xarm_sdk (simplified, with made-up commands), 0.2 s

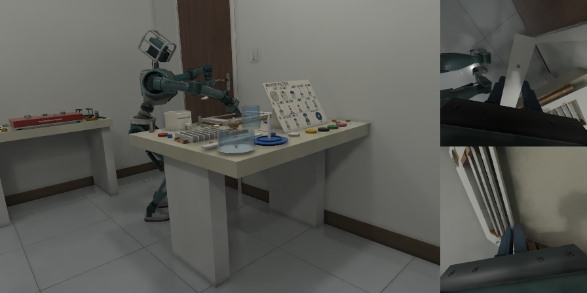R 621 -49 772, 55 44 -71, -55 -44 -71, 5. L 400 201 912, 0 0 -100, 99 -14 0, 35. Base. Camera 447 -2347 1055, 1 97 -22, 100 -2 -6
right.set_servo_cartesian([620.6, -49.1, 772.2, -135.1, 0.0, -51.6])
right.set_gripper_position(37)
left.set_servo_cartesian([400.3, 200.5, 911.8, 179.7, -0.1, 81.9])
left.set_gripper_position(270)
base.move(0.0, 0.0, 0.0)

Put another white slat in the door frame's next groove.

right.set_servo_cartesian([623.3, -46.5, 768.5, -135.0, -0.1, -51.7])
right.set_gripper_position(153)
left.set_servo_cartesian([400.2, 200.4, 912.0, 179.7, 0.0, 81.9])
left.set_gripper_position(0)
base.move(-0.2, 0.0, 0.0)
